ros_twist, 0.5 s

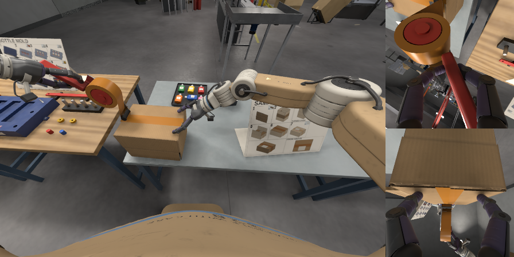R 469 67 212, 8 75 -65, -99 10 0, 104, tips 0 -60 146, 0 61 146. L 511 420 370, 62 -38 -68, 3 88 -47, 17, tips 0 19 147, 0 -14 144. Base. Head 0 52. Camera 92 2 637, 61 0 -79, 0 -100 0

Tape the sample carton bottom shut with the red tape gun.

right_twist: {linear: {x: 0.000, y: 0.000, z: 0.000}, angular: {x: 0.00, y: 0.00, z: 0.00}}
right_gripper: {position: 0.101}
right_thumb: {thumb_x: 0.000, thumb_y: 0.000, thumb_z: 0.000}
right_index: {index_x: 0.000, index_y: 0.000, index_z: 0.000}
left_twist: {linear: {x: -0.004, y: 0.016, z: 0.004}, angular: {x: -0.55, y: -0.19, z: 0.04}}
left_gripper: {position: 0.000}
left_thumb: {thumb_x: 0.000, thumb_y: 0.000, thumb_z: 0.000}
left_index: {index_x: 0.000, index_y: 0.000, index_z: 0.000}
cmd_vel: {linear: {x: 0.000, y: 0.000}, angular: {z: 0.000}}
head: {pan: 0.00, tilt: 0.00}
